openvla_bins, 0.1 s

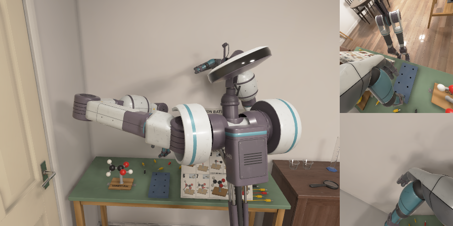R 168 -266 1459, -93 34 13, 7 -20 98, 119, tips 21 -14 152, 30 130 154, 6 130 155. L -75 226 1443, -34 79 52, -67 -59 45, 60, tips 21 -18 153, 34 -98 154, 9 -98 155. Base. Camera 926, 1 -95 -32

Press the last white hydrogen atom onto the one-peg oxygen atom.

done
